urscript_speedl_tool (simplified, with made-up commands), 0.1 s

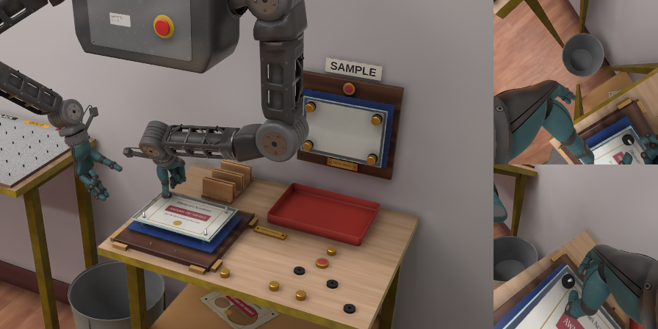R -196 959 1612, 8 99 -12, 19 10 98, 22, tips 16 21 107, 17 73 108, 6 43 74, -10 40 66. L -361 930 1620, 78 50 -37, 45 -87 -21, 96, tips 15 12 123, 24 -106 124, 6 -106 125, -10 -41 66. Base. Camera 1025, 1 47 88, 100 -1 0

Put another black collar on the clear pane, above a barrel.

right: speedl(in_tool([-0.184, -0.085, 0.011, 0.02, 0.04, 0.24]), a=5)
right: rq_move(197)
right: set_thumb([0.000, 0.000, 0.000])
right: set_index([0.000, 0.000, 0.000])
right: set_middle([0.000, 0.000, 0.000])
right: set_ring([0.000, 0.000, 0.000])
left: speedl(in_tool([0.000, 0.000, 0.000, 0.00, 0.00, 0.00]), a=5)
left: rq_move(0)
left: set_thumb([0.000, 0.000, 0.000])
left: set_index([0.000, 0.000, 0.000])
left: set_middle([0.000, 0.000, 0.000])
left: set_ring([0.000, 0.000, 0.000])
set_base([0.000, 0.000, 0.00])
